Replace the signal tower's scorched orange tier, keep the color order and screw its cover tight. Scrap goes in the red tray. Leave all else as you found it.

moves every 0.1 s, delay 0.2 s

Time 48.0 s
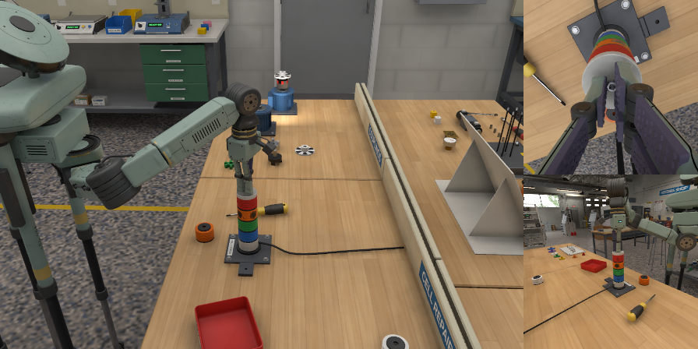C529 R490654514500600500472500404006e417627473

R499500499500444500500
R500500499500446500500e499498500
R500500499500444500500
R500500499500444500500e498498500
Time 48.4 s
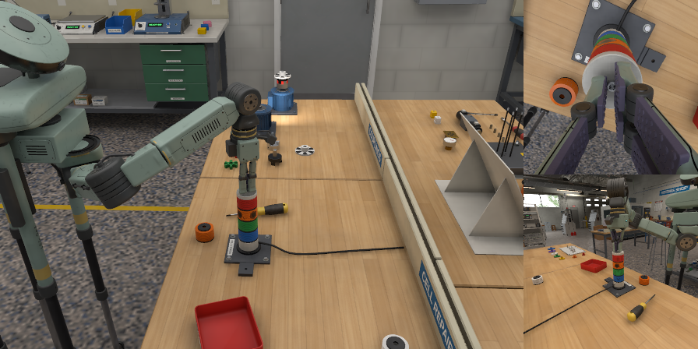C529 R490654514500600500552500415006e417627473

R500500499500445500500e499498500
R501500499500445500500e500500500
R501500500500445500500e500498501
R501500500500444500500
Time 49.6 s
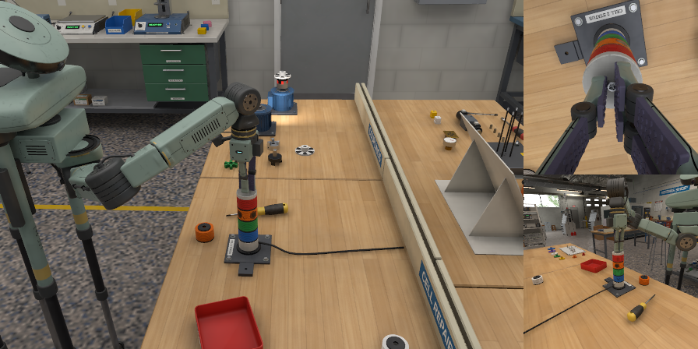C529 R490654514500600500508500600006e417628473

R500500502500479501500
hold
R499501502
R500501500500500500500
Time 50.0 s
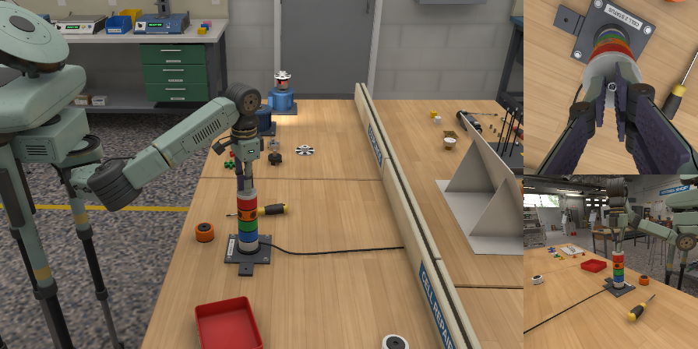C529 R490654514500600500460500592015e418628473

R500500499
hold
hold
hold
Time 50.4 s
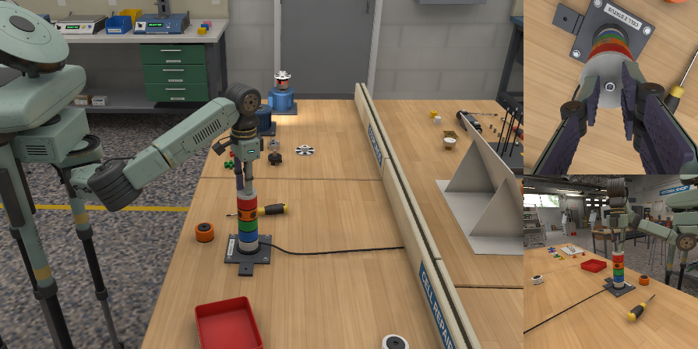C529 R490654514500600500460500591019e418629473

R500500500500522500500
R500500500500544500500
R500500500500552500500
R500500500500552500500
R500500500500551500500e491483504
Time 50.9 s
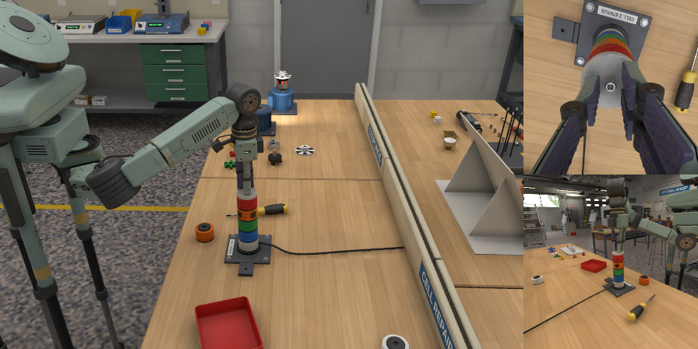C529 R490654514500600500500500600019e416625473

R500500500500551500500
R500499500500552500500
R500500500500552500500e497496501
R500500500500551500500
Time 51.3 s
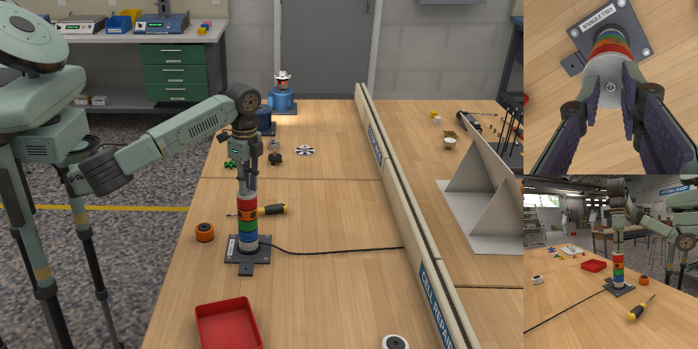C529 R490654514500600500570501571019e413618475

R500500500500551500500e500503498
R500499500500552499500
R500501500500551499500e499500499
R500500500500551500500e500501500
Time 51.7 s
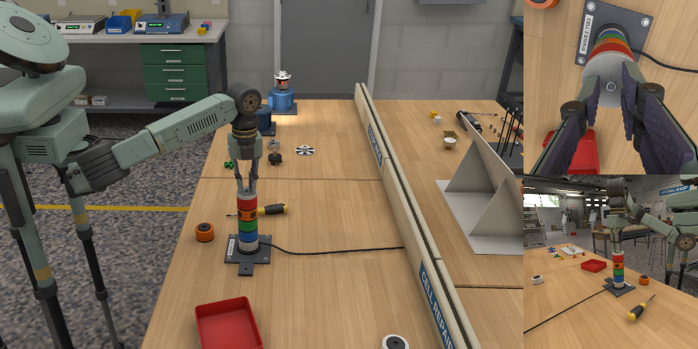C529 R490654514500600500600500500019e412617475

R500500500500551500500e501502500
R500500500500552500500e500500500
R500500500500551500500e501501499
R500500500500552500500e500500500
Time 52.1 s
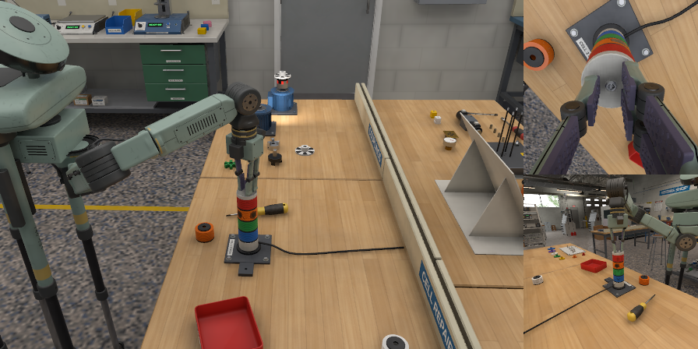C529 R490654514500600500571500430019e412618475

R500500500500551500500e500501500
R500500500500552500500e500500500
R500500500500551500500e499497501
R500500500500552500500e500499500
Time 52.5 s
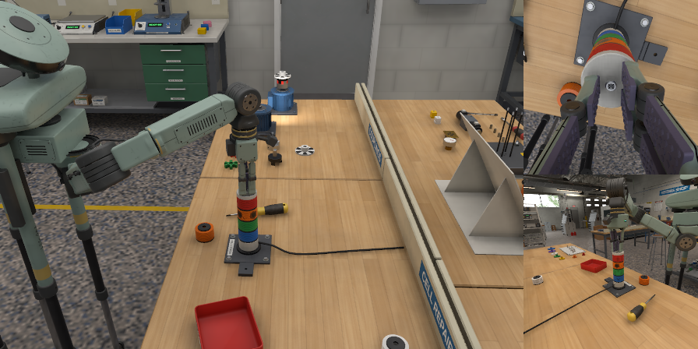C529 R490654514500600500501500400019e412618475

R500500500500552500500e499499500
R500500500500552500500e501501500
R500500500500550500500e500500500
R501500500500552500500e501502500
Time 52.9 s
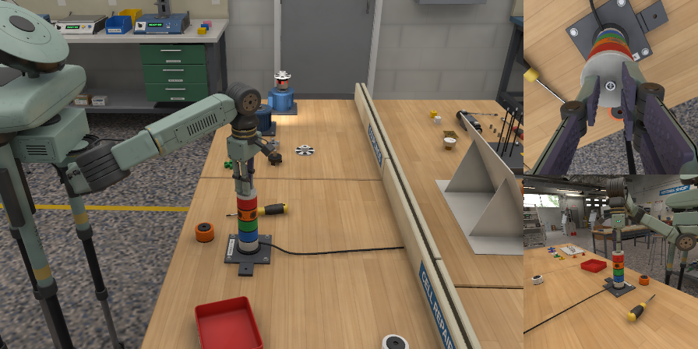C529 R490654514500600500431500428019e412618475

R500500500500551500500e500500500
R500500500500552500500e501502499
R500500500500553500500
R500500500500552500500
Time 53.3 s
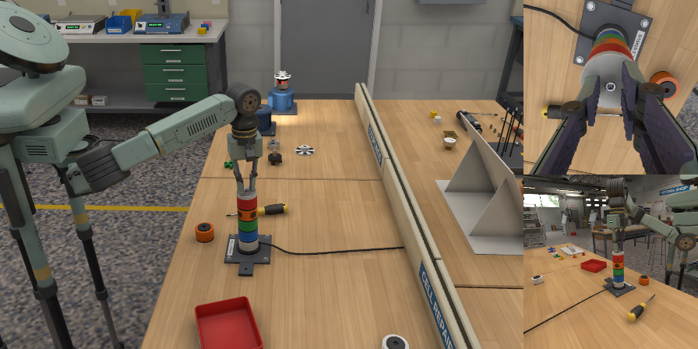C529 R490654514500600500400500497019e412618475

R500500500500548500500e494486506
R500500500500530500500
R500500500500510500500
hold
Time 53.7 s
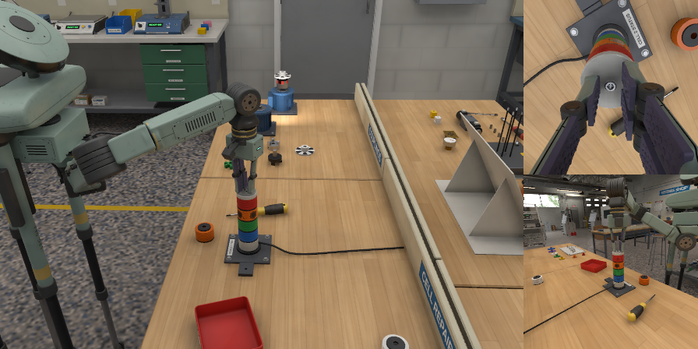C529 R490654514500600500423500564019e410613477

hold
R500500500500500500481
hold
hold
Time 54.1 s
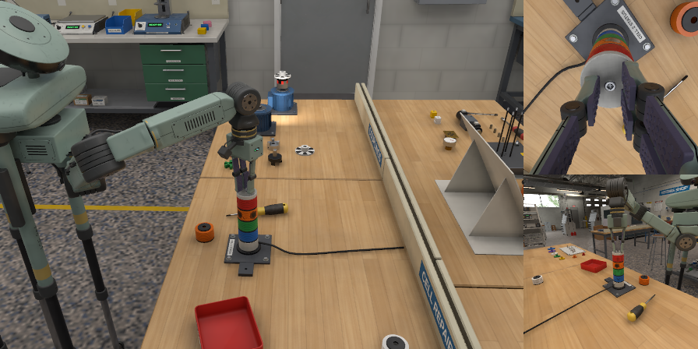C529 R490654514500600500426500567018e410613477

hold
hold
hold
hold
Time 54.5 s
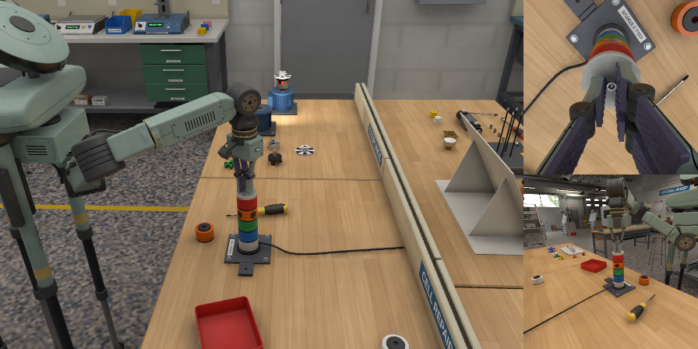C529 R490654514500600500426500567008e410613477

hold
R499500501500496500500
R499500501500476500500
R499500501500456501500
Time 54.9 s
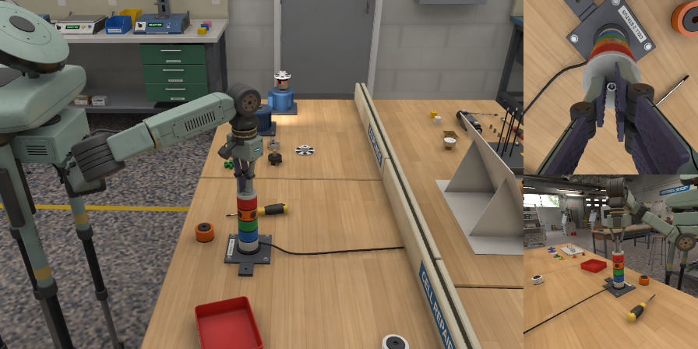C529 R490654514501600500424500566007e410613477

R499500501500447501500
R499500501500444500500
R499500501500444500500
R499500500500445501500e509520495
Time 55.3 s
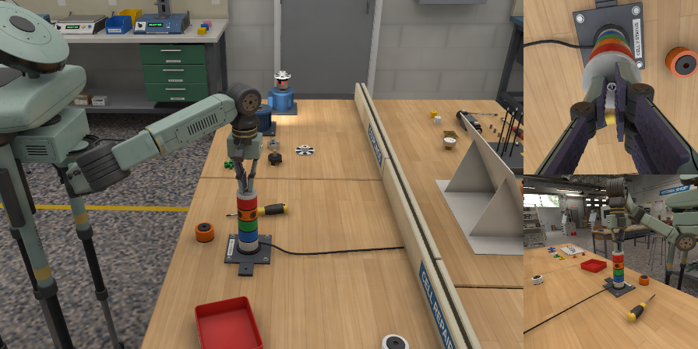C529 R490654514500600500400500497007e413619475

R499500500500445501500
R499500500500444501500
R499500500500445500500e501502499
R499500500500444500500
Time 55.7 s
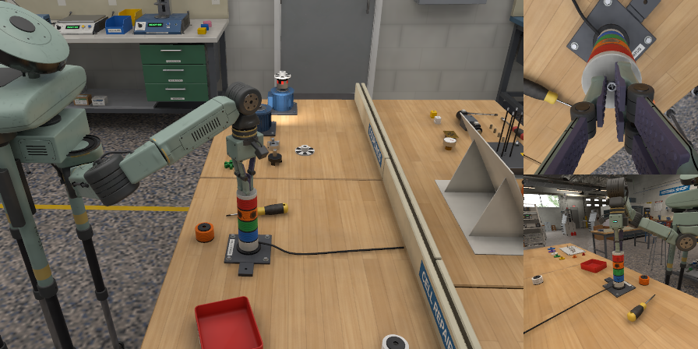C529 R490654514500600500434500425007e417627473

R499500500500444500500e498498500
R499500499500445501500
R500500499500445500500e500499500
R500500499500444500500e499498500
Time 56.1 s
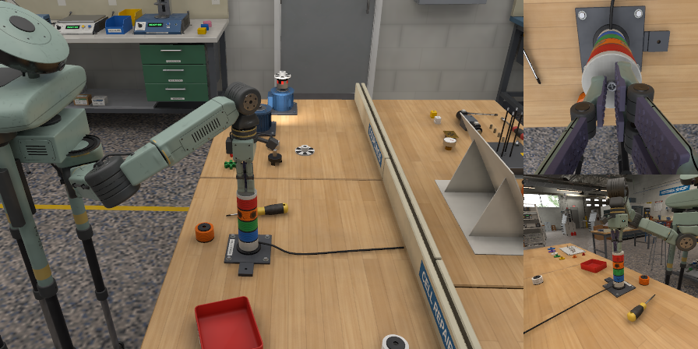C529 R490654514500600500512500401007e417627473

R500500500500445500500e501501500
R500500500500446500500e501499501
R500500500500445500500
R500500500500445500500e500498501
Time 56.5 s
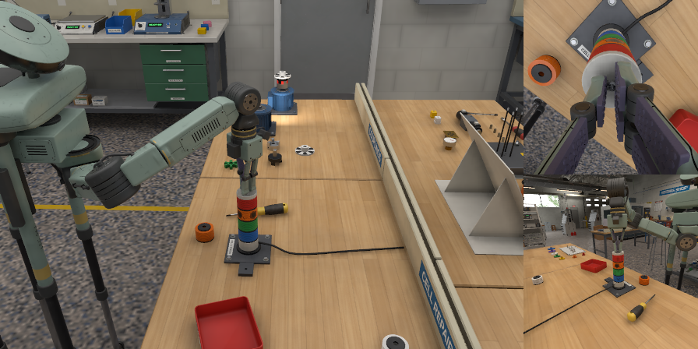C529 R490654514500600500582500443007e417626473

R501500500500444500500
R501500500500445500500e500500500
R501500500500444500500e500497501
R501500501500446500500e500500500
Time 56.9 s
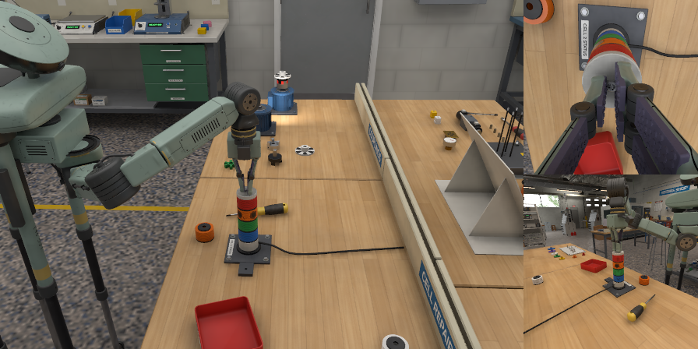C529 R490654514500600500597500523007e417627473

R501500501500446500500e500498501
R500500501500444500500
R500500501500445500500e500498501
R500500501500444500500
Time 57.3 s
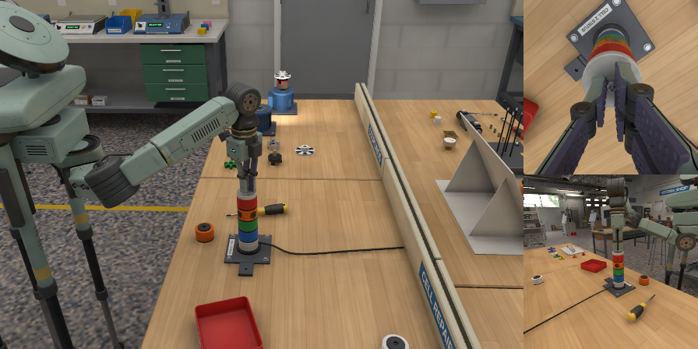C529 R490654514500600500550500587007e417627473

R500500501500445500500e505506500
R500500501500449501512
R500500501500467500500
R499500501500488500500
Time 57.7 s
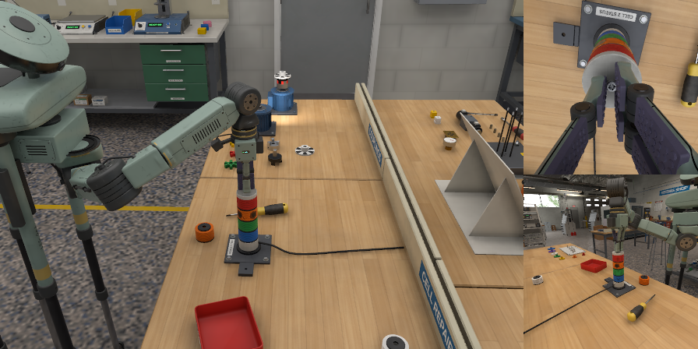C529 R490654514500600500471500596008e418629473

hold
R500500500
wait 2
R500500500500524500500
R500500500500547500500
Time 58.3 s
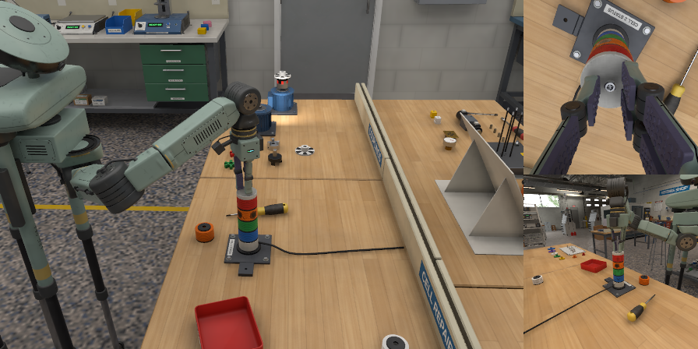C529 R490654514500600500461500592019e419630473

R500500500500555500500
R500500500500555500500
R500500500500554500500e491483503
R500500500500556500500
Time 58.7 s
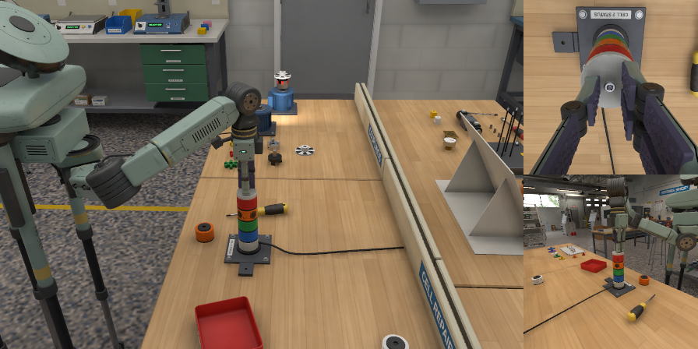C529 R490654514500600500524500597019e416625473

R500499500500555500500
R500500500500556499500
R500500500500555499500e496495501
R500500500500556500500e501504499
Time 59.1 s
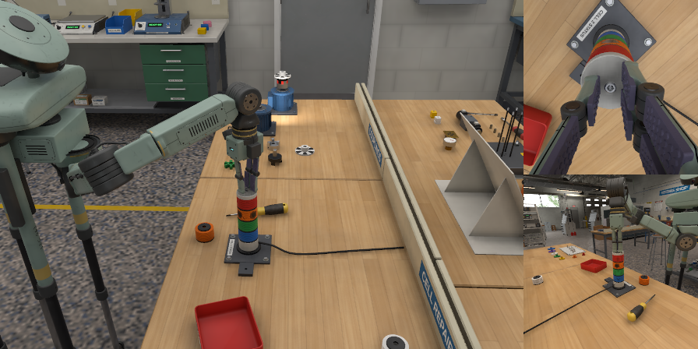C529 R490654514500600500588501547019e412617475

R501500500501555500500e501503499
R500500500500554500500e500501499
R499500500500555500500e499499500
R500500500500555500500e500500500
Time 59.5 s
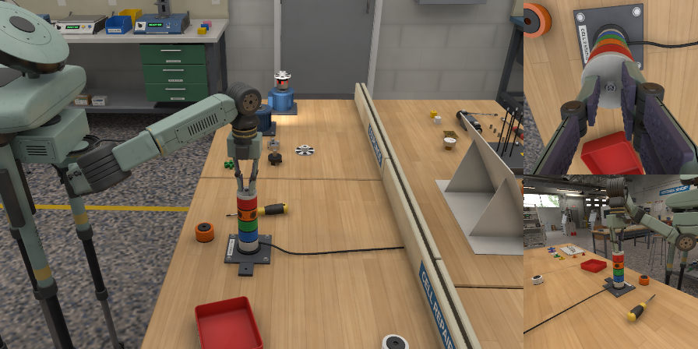C529 R490654514500600500594500466019e413618475

R500500499500554500500e500499500
R500500500500556500500e500500500
R500500500500555500500e500499501
R500500500500556500500e501500500
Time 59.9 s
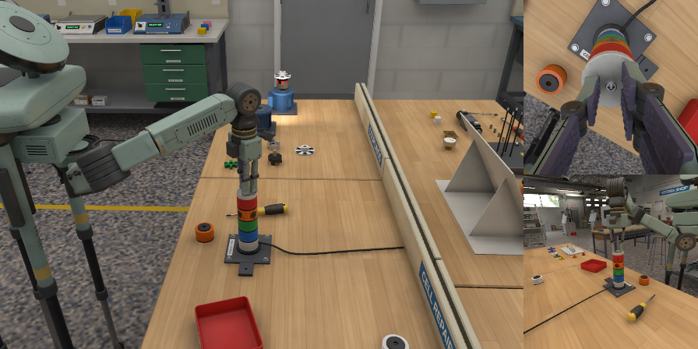C529 R490654514500600500538500408019e412618475

R500500500500556500500e500499500
R500500500500555500500e500500500
R500500500500556500500e500499501
R500500500500555500500e502503499
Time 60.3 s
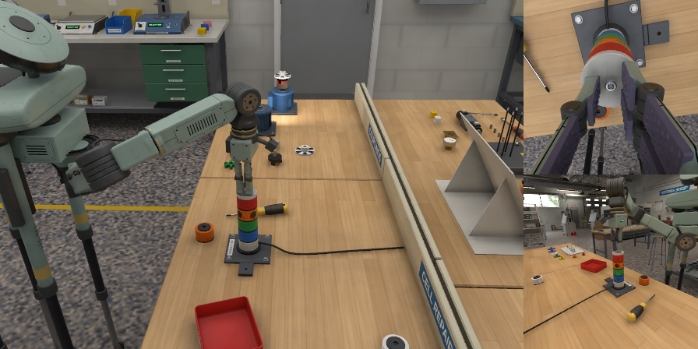C529 R490654514500600500457500410019e412618475

R500500500500556500500e500500500
R500500500500555500500e501501500
R500500500500556500500e500497501
R501500500500556500500e500497501
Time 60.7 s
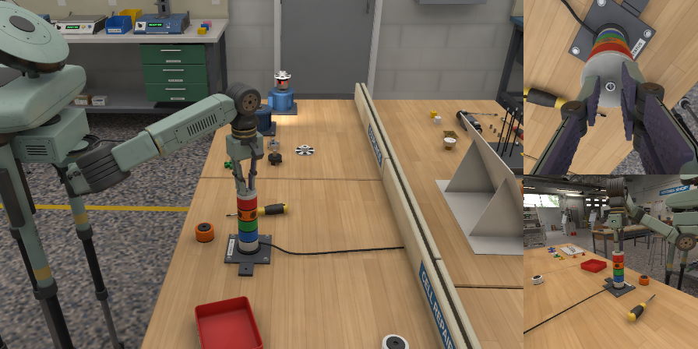C529 R490654514500600500404500471019e412618475

R500500500500555500500e499497502
R500500500500552500500
R500500500500533500500
hold
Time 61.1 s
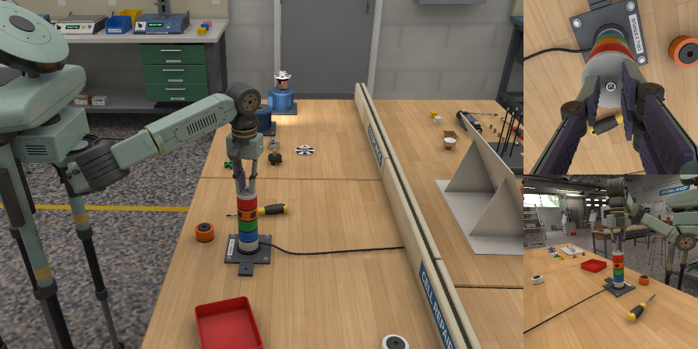C529 R490654514500600500414500551019e411616476

hold
R500500500500500500481
hold
hold
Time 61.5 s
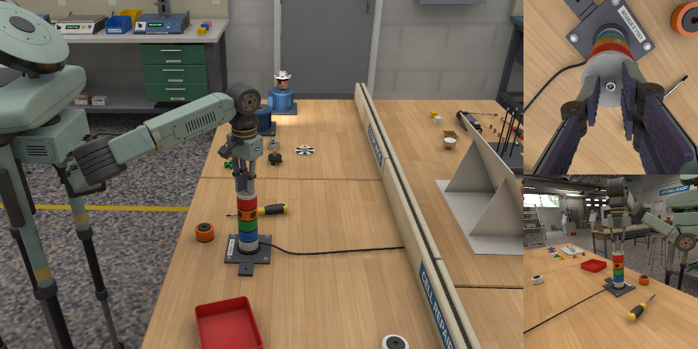C529 R490654514500600500426500567019e411615476

hold
hold
hold
hold
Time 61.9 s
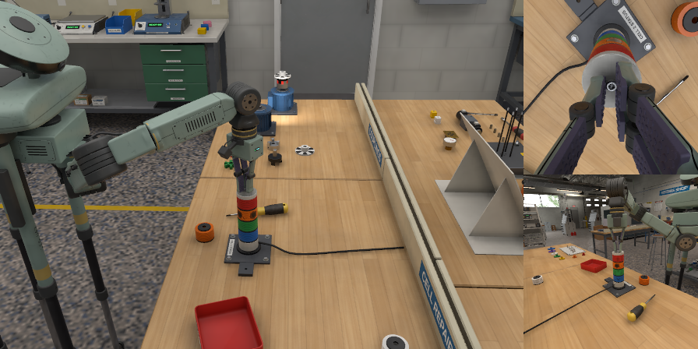C529 R490654514500600500426500567008e411615476

hold
R499500501500496500500
R499500501500477501500
R499500501500456501500e509517494
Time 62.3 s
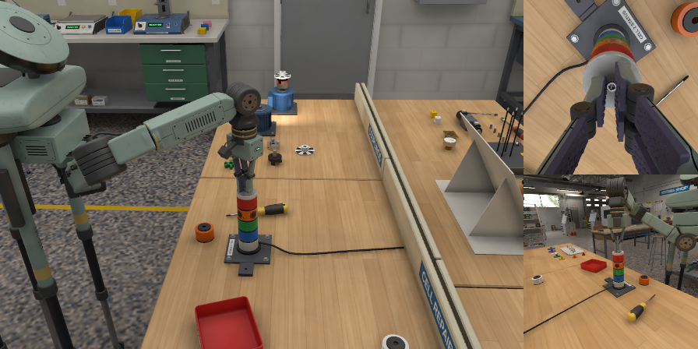C529 R490654514500600500425500566007e411615476

R499500501500446500500
R499500501500443500500
R499500501500445501500
R499500501500443501500
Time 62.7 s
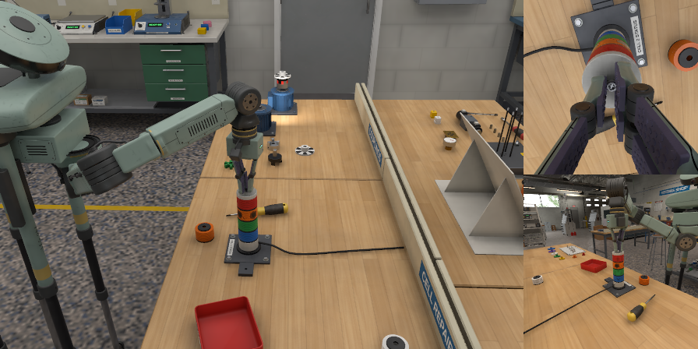C529 R490654514501600500400501509007e414622474

R499500500500443500500
R499500500500443500500e502505499
R499500500500445501500
R499500500500446501500e499498500
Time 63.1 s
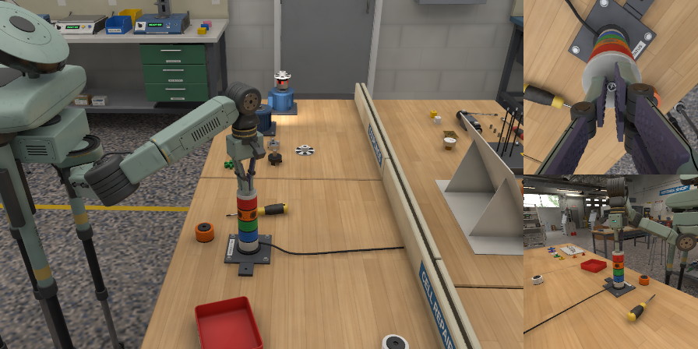C529 R490654514500600500428500431007e417626473

R500500500500445500500
R500500499500445500500e499499500
R500500499500445500500e500498501
R500500499500446500500e501501500
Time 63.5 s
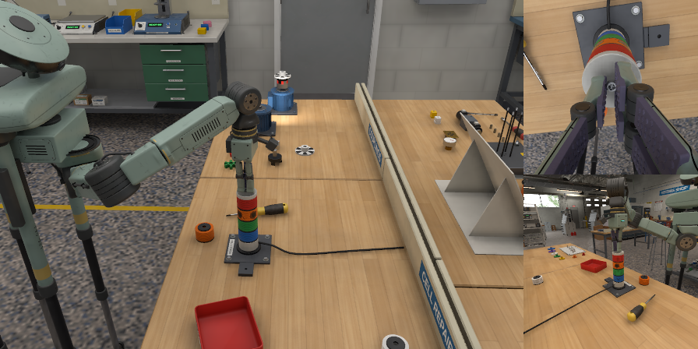C529 R490654514500600500503500400007e417626473

R500500499500445500500e500499500
R500500500500445500500
R501500500500445500500e499497501
R501500500500446500500
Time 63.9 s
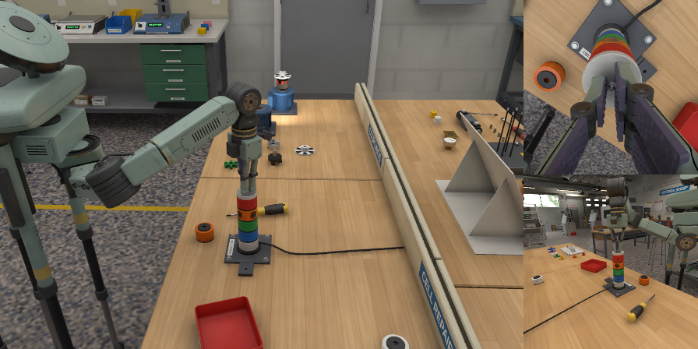C529 R490654514500600500576500435007e417627473

R501500500500445500500e499499500
R501500500500445500500e499499500
R501500500500445500500e500501500
R501500500500444500500e499499500
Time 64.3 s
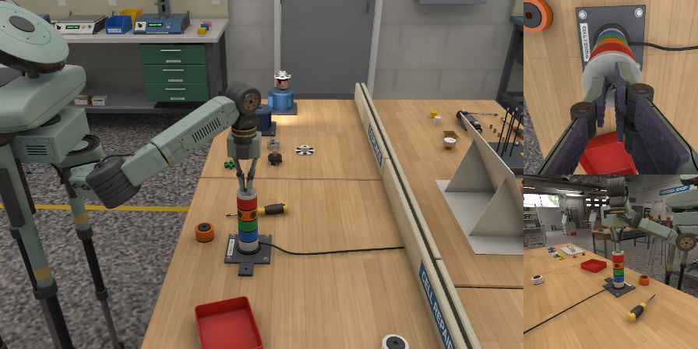C529 R490654514500600500599500512007e417626473

R501500501501444500500
R501500501500444500500e499498500
R501500501500445500500e498498500
R501500501501445500500
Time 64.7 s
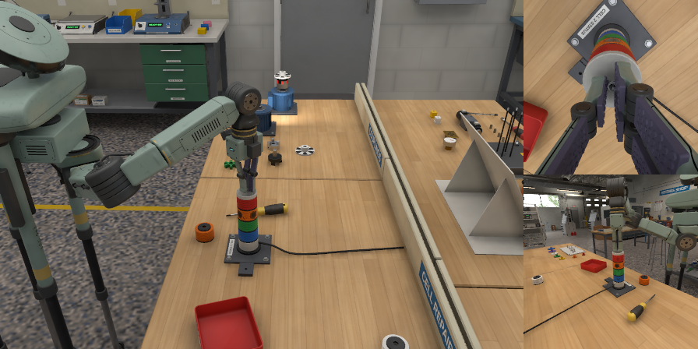C529 R490654514500600500558500582006e417626473

R500500502501445500500e505509499
R500500502500448500512e499500500
R500500502500468500500
R500500501501489500500
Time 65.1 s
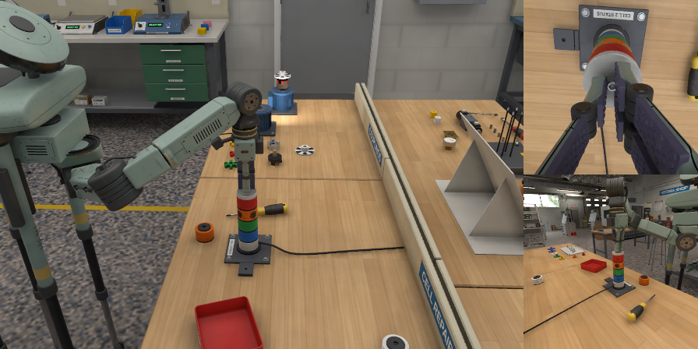C529 R490654514500600500479500598006e418628473

R500501501
R499500500500500500500
hold
R500500500
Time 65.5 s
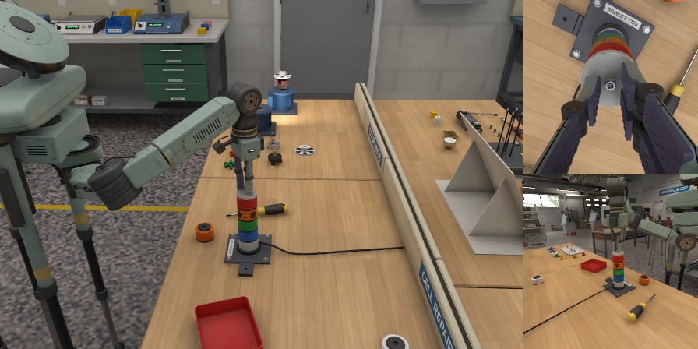C529 R490654514500600500461500592018e418628473

hold
hold
R500500500500522500500
R500500500500544500500e492486501
R500500499500551500500
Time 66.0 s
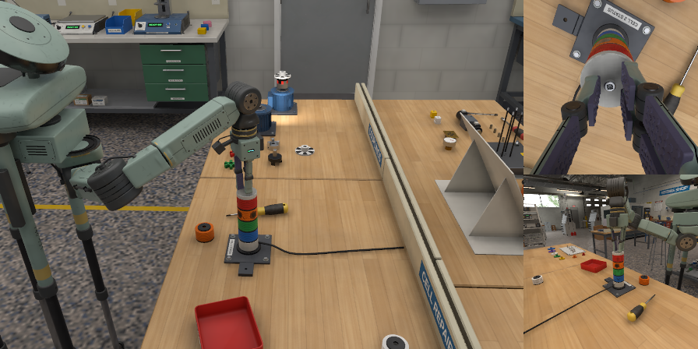C529 R490654514500600500473500596018e417627473

R500500500500551500500
R500500500500551500500
R500500500500552500500
R500499500500552500500
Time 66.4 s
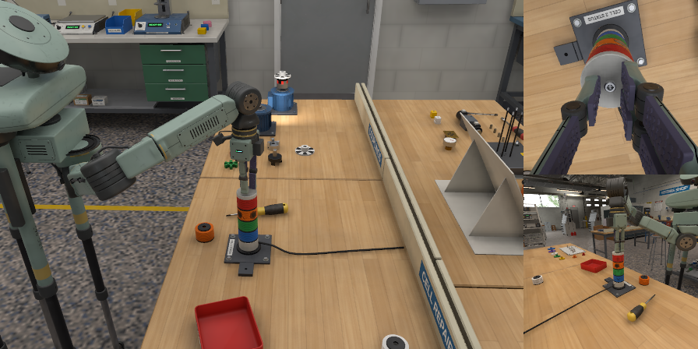C529 R490654514500600500548500588018e414621474

R500500500500552500500e496494502
R500500500500552499500e498499500
R500500500500550499500e500502499
R500499500500552500500e500500500
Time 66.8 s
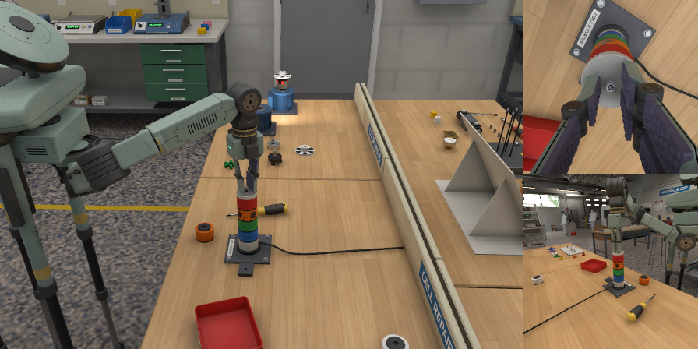C529 R490654514500600500596500529018e412617475

R500500500500551500500e501502499
R500500500500551500500e500500500
R500501500500551500500e501501500
R500500500500552500500e500500500
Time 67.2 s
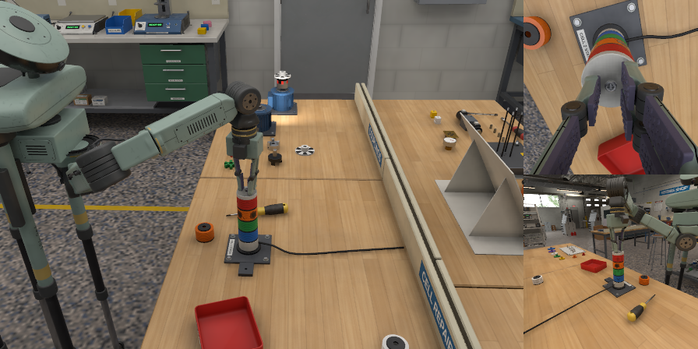C529 R490654514500600500588500453018e412618475

R500500500500553500500e501502499
R500500500500553500500
R500500500500551500500e499500500
R500500500500551500500
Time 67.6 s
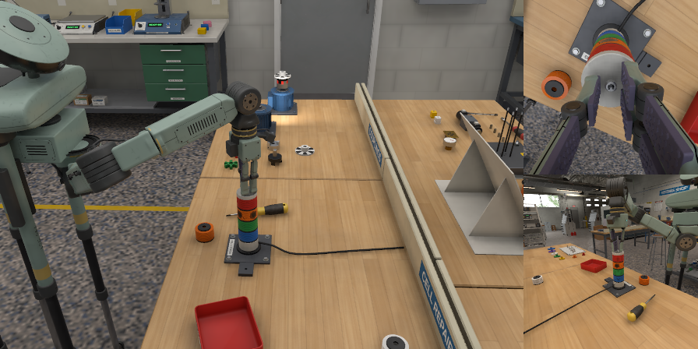C529 R490654514500600500529500404018e412617475

R500501500500551500500e501503499
R500500500500551500500e500501499
R500500500500552500500e501503499
R500499500500552500500e500499500
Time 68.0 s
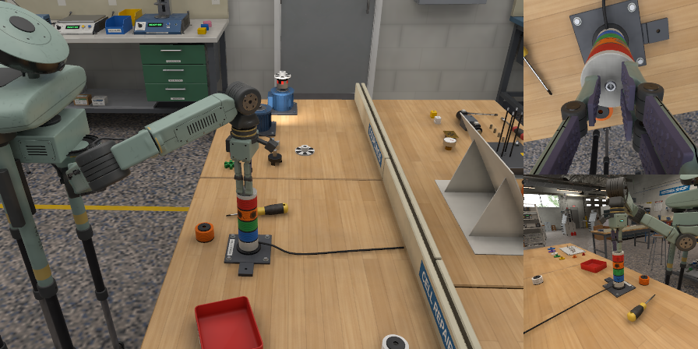C529 R490654514500600500453500412018e412618475

R500500500500551500500e501502499
R500500500500551500500e499499500
R500501500500552500500e500499501
R500500500500552500500e500498501
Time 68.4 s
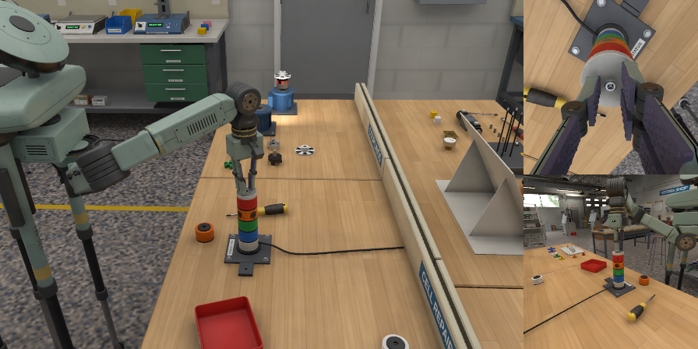C529 R490654514500600500405500470018e412618475

R500500500500549500500
R500500500500531500500
hold
R500500499500501500500
